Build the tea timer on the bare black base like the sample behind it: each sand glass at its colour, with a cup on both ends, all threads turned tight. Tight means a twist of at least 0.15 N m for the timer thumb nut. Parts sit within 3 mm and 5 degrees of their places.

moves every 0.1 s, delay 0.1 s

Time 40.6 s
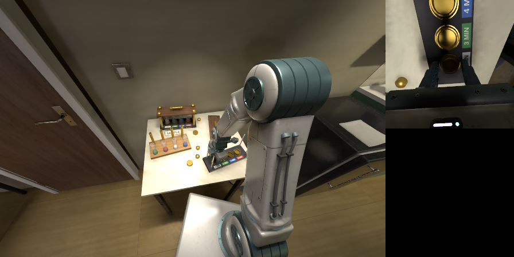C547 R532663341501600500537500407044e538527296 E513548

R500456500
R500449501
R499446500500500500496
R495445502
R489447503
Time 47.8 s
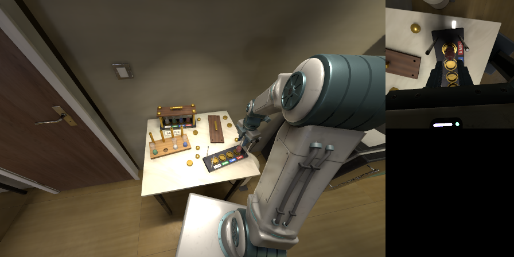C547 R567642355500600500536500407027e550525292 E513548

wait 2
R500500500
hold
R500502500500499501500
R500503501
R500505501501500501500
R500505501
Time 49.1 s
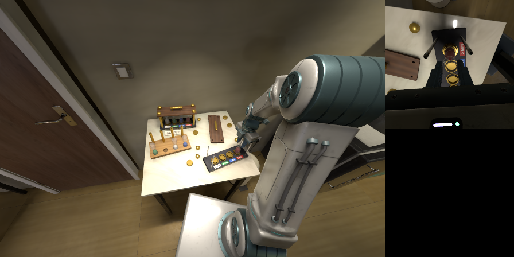C547 R567646356499600501536501407027e551526294 E513548

R500501500500500500509
hold
hold
hold
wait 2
R501490500
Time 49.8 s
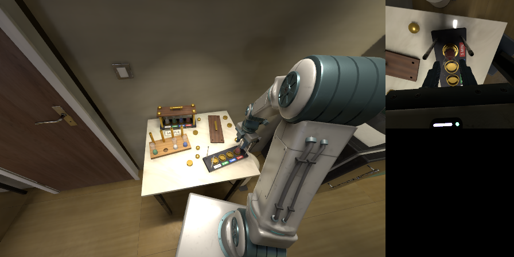C547 R567647356499600501536501407036e551526295 E513548

R499480500
R493470501
R484468503
R469475506
R456487508500500500504
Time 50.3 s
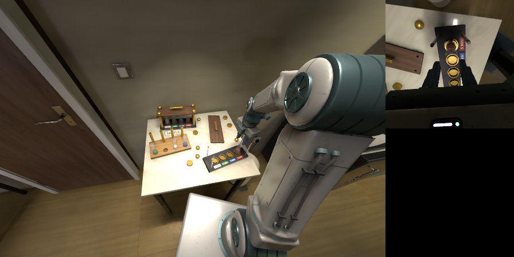C547 R564636356499600501536501407036e549524288 E513548

R449497509
R448501510
R448503510499500500500
R448504510
R448504510
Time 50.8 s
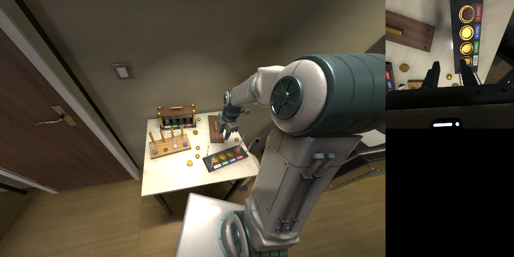C547 R536633361499600500536500407040e541524290 E513548

R449504509
R449504509
R448505510
R448505510500500500500
R450506509
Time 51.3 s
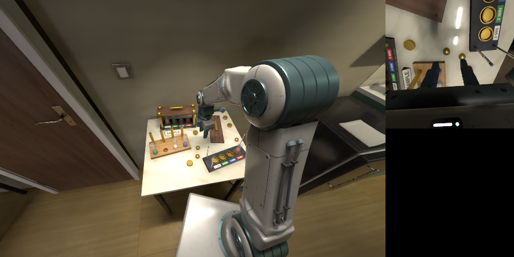C547 R509636366499600500536500407040e532529298 E513548

R456508508
R464511507
R478512504
R490512502
R497507500
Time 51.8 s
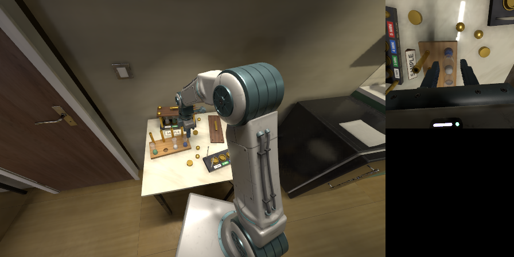C547 R491641369500600500536500407040e524534304 E513548

hold
R500500500
hold
R500499500500500499500
R497495500
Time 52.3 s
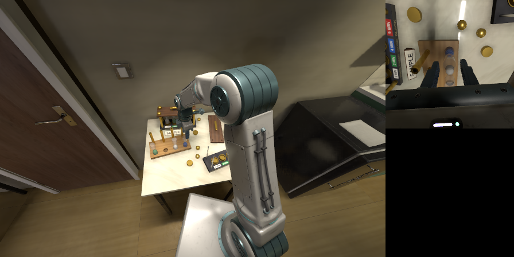C547 R491642369500600500536500407040e523534304 E513548

R494492499
R495498499
R497507499
R499508500
hold
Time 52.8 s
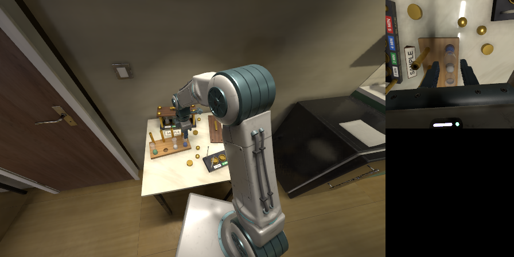C547 R489642369500600500537500407040e522534304 E513548

hold
R501504499
R500509499
R500514499
R500517500
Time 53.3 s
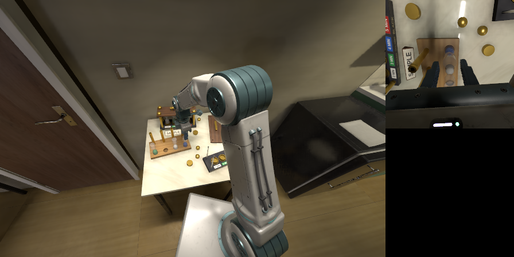C547 R489645369500600500537500407040e522535306 E513548

R500516500
R500513500
R500509500
R501505500
hold
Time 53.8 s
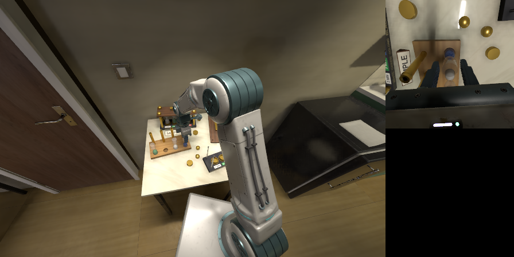C547 R489652369500600500537500407040e520537309 E513548

hold
R500500500500500500485
hold
hold
hold
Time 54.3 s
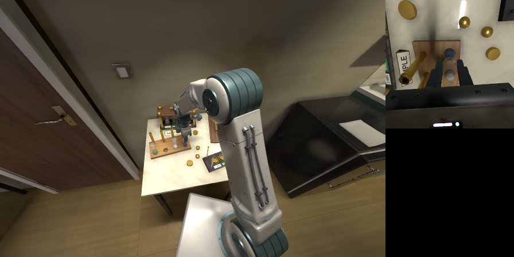C547 R489652369500600500537500407027e520537309 E513548

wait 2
R500490500
R502479499
R511470497
R523469494
R537476491
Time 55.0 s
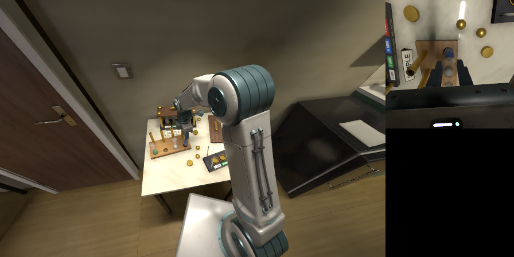C547 R493641368500600500537500407027e525533303 E513548

R547486487
R552494486
R553496486
R553498485500500500500
R553499485
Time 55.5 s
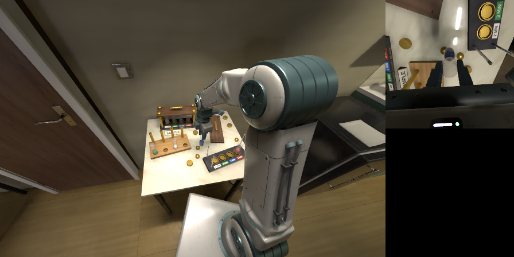C547 R519637361500600500537500407027e536526292 E513548

R553499485
R553499486
R553500486
R551502486
R543506488
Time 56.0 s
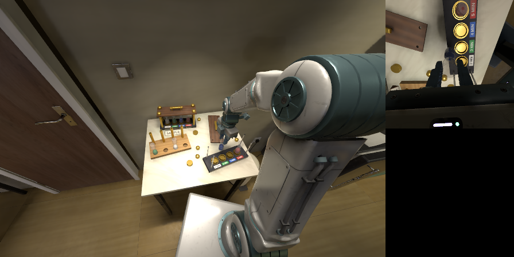C547 R544637354500600500537500407027e543523286 E513548

R533510491
R518511495
R506511498
R500507500
hold
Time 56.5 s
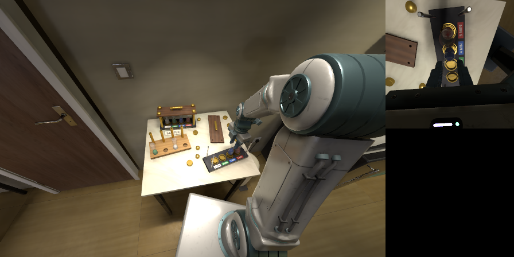C547 R555642351500600500536500407027e546523287 E513548

hold
R500499500
hold
R500502500
R500504499
R500505499
R501505500
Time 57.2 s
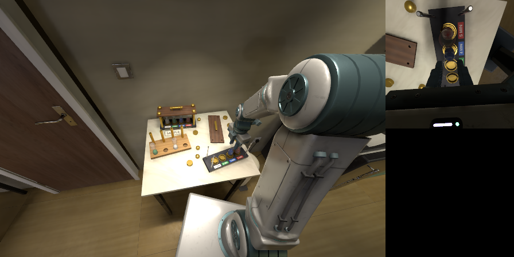C547 R555643351500600500537500407027e546524288 E513548

R501505500
R500505500
R500505499
R500505499
R500503500
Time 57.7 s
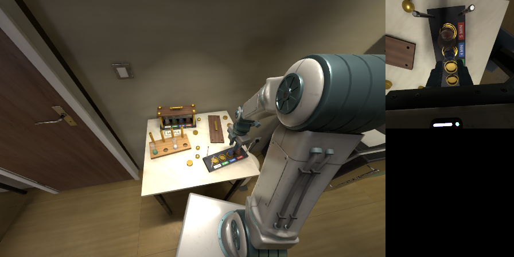C547 R556646351500600500536500407027e546524290 E513548

R500501500500500500509
hold
hold
hold
hold
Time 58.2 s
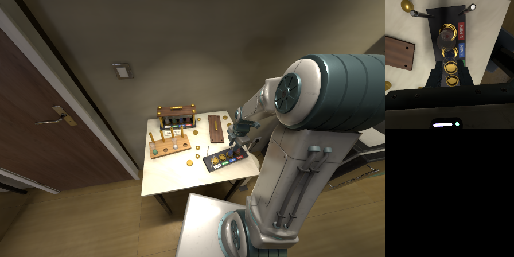C547 R556647351500600500536500407036e546525290 E513548

hold
hold
hold
hold
R500498500
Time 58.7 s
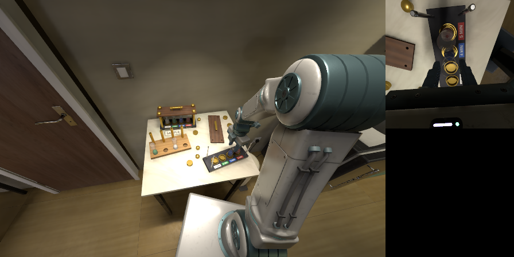C547 R556647351500600500536500407036e546525290 E513548

R500490500
R499480500
R496468500
R490462501
R475465502
